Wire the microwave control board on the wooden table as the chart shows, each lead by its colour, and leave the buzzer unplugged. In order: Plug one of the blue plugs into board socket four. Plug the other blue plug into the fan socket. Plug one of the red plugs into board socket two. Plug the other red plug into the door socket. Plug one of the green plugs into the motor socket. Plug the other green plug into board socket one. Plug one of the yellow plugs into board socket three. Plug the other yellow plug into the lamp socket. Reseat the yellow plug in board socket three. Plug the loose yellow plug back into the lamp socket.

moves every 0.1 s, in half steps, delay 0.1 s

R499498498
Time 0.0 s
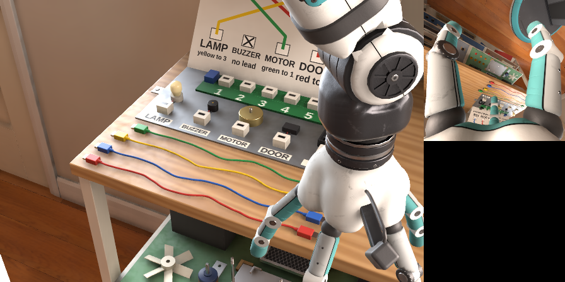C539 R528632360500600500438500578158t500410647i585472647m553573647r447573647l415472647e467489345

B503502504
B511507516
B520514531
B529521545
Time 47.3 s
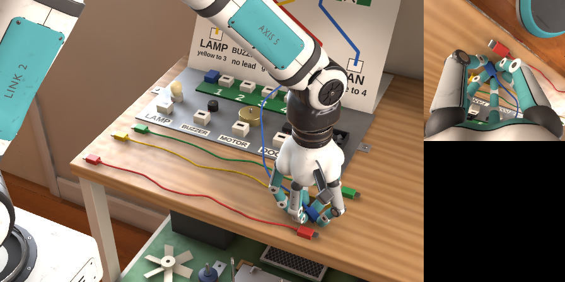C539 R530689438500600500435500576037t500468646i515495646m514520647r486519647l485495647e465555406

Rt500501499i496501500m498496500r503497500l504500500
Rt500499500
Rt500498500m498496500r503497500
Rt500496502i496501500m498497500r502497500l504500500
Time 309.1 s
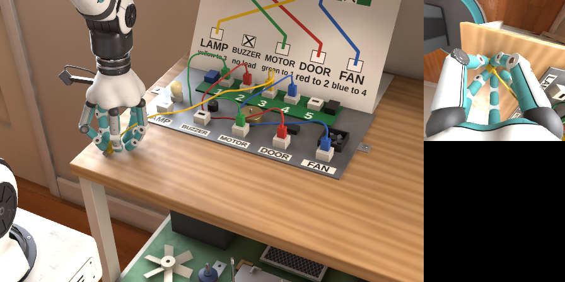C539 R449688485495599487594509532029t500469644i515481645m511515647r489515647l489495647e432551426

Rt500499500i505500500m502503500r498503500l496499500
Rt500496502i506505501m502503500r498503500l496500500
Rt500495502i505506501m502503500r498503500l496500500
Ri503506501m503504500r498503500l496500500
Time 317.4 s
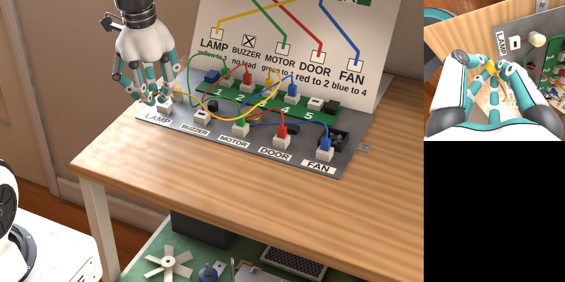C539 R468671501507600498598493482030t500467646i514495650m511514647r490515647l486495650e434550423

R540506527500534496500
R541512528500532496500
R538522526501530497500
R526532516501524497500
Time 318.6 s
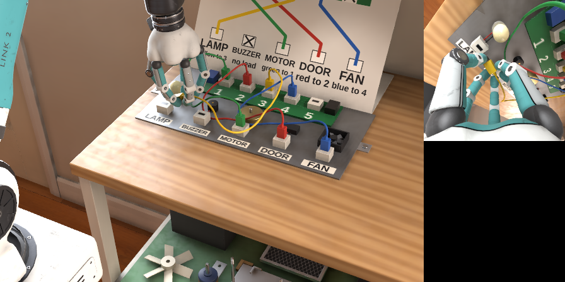C539 R478679509509599495587489452035t500459647i514495650m511514647r490514647l486495650e440559434

Rt500475500l504500499
Rt500482497
Ri496500499
hold
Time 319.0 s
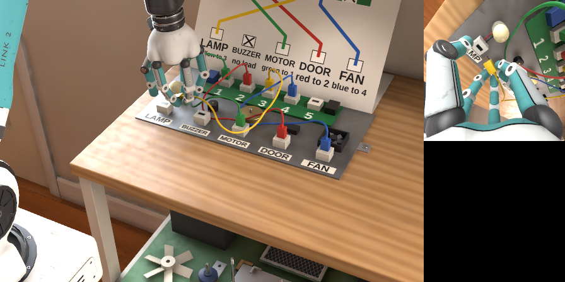C539 R478679509509599495587489452053t500430648i514495650m510513647r490513647l485495651e440559434

hold
hold
R503514496
R504530496
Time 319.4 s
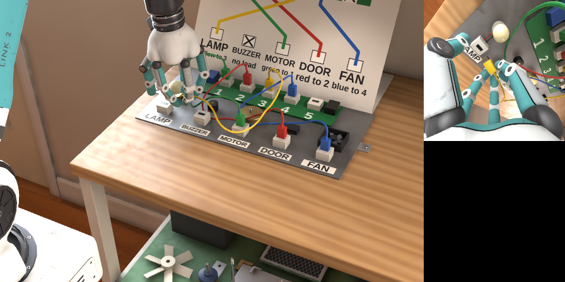C539 R478679509509599495587489452055t500427647i514495651m510513647r490513647l486495651e440559434

R503526496
R501514497
R496506500
R492500502
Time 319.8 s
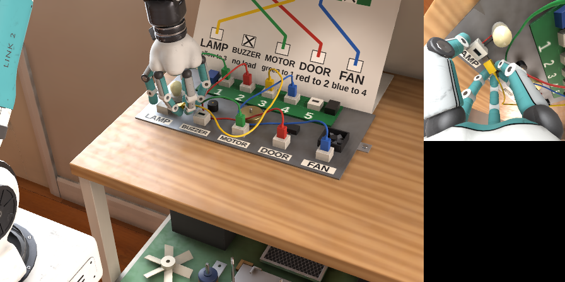C539 R478684508509599494587489452055t500427647i514495651m510513647r490513647l485495651e441561436

R495494503501500502500
R496490502504500504500
R497490499504500504500
R497490499503500505500
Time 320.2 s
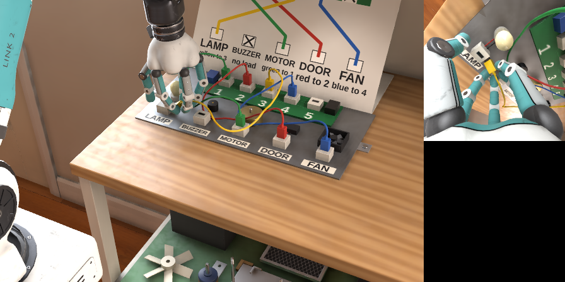C539 R477683509507600496587492452055t500427647i514495651m510513647r490513647l485495651e441560436

R496492500503500505500
R496492500503500505500
R496492500503500505500
R494494501504500507500
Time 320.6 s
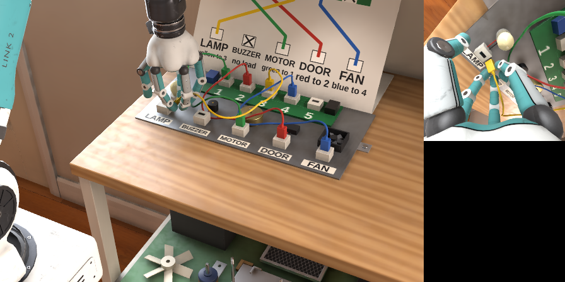C539 R476682510504600498588496452055t500427647i514495651m510513647r490513647l485495651e441560435

R494494501503500505500
R494494501502500504500
R495494503
R495494503
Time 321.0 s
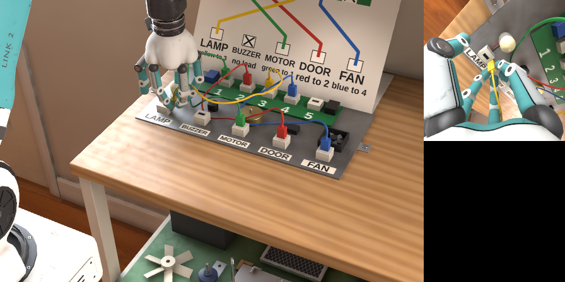C539 R474681511500600499588499452055t500427647i514495651m510513647r490513647l485495651e441559434

R492496502
R492496502
R494498501
R497500499
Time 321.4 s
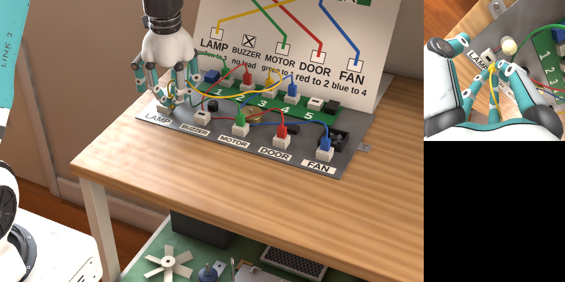C539 R472681512500600499588499452055t500427647i514495651m510513647r490513647l485495651e440559435

R499502498
R499504498
hold
hold
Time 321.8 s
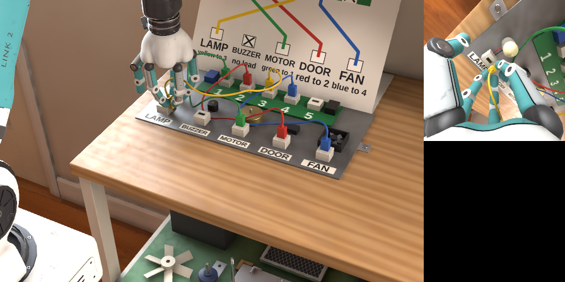C539 R472681512500600499588499452055t500427647i514495651m510513647r490513647l485495651e440559435

hold
R502492499
R504484500
R500478500
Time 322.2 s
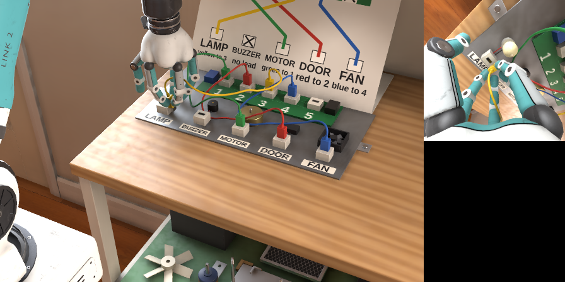C539 R472681512500600499588499452055t500427647i514495651m510513647r490513647l485495651e440559435

R494478501
R479484508
R468492516
R463498519
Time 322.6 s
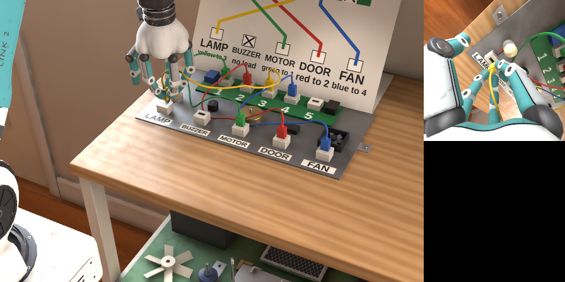C539 R469677514500600500588499452055t500427647i514495651m510513647r490513647l486495651e439558434

R464502518
R479508511
R493512504
R501512497
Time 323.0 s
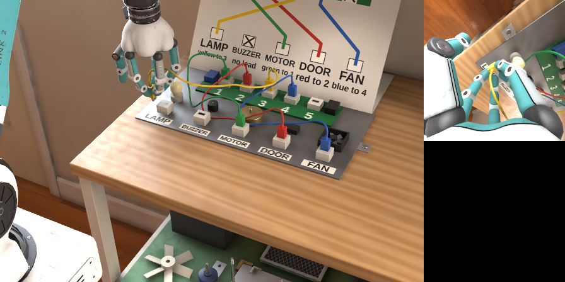C539 R463679517500600499588499452055t500427647i514495651m510513647r490513647l486495651e436559436

R504508496
R508502494
R509498491
R509496491
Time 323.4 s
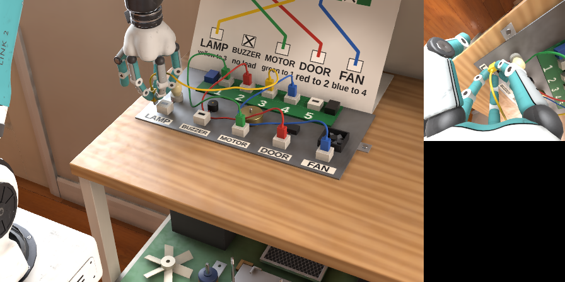C539 R464680517500600499588499452055t500427647i514495651m510513647r490513647l486495651e437560437

R510496493
R508496494
R506498495
R504502496
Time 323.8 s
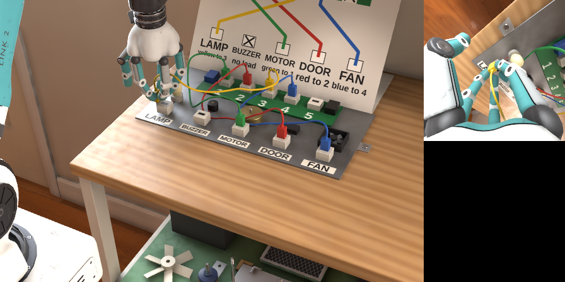C539 R466680516500600500588500452055t500427647i514495651m510513647r490513647l486495651e438560436

R503504496
R501506497
R501506497
hold
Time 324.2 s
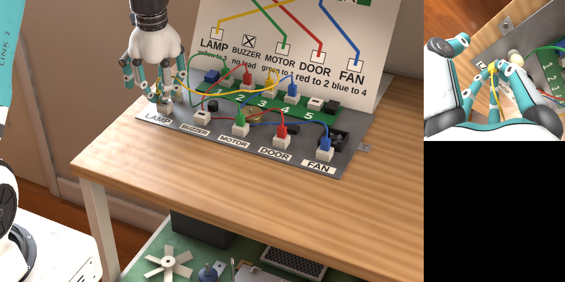C539 R466681515500600499588500452055t500427647i514495651m510513647r490513647l486495651e438560437

hold
hold
R499498498
R497496499
